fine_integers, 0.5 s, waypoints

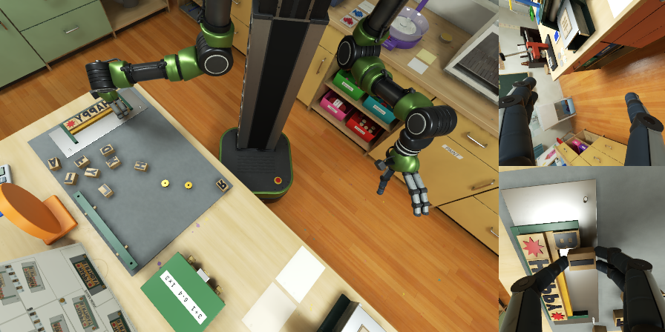R 90 -622 55, 2 0 -100, 72 70 1, 35, tips 0 -26 145, 12 26 147, -12 26 146. L 495 295 251, 77 14 -62, -61 -9 -78, 126, tips 0 75 145, 12 -74 147, -12 -74 147. Base. Camera 679 -203 869, -41 10 -91, 2 99 10
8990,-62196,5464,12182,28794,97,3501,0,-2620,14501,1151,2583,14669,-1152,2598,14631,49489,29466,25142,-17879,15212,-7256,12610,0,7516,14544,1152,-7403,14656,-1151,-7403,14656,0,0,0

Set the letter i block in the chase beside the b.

8906,-62156,3866,12155,28743,118,2071,0,-1574,14229,1151,1696,14471,-1152,1718,14437,49521,29482,25155,-17880,15212,-7254,12610,0,7519,14542,1151,-7410,14652,-1152,-7410,14652,-29,-31,-2
